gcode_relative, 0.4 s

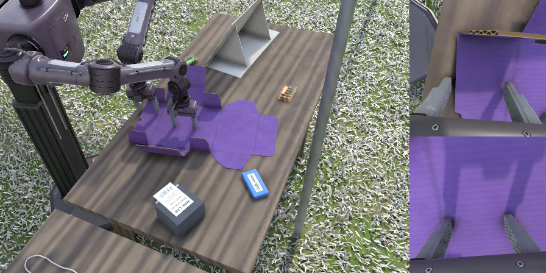R 535 -22 15, 0 0 -100, -100 2 0, 69. L 366 45 22, 16 0 -99, 99 -1 16, 70. Base. Camera 892 -1108 1156, -17 66 -73, 98 19 -6

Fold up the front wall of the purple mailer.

T1 G91 G1 X-1.3 Y0.0 Z0.3 A0.0 B0.0 C0.0 S69.7
T2 G91 G1 X22.1 Y-0.7 Z35.1 A-0.4 B-3.2 C-0.2 S45.8
M100 (base) -0.2 -0.1 0.1
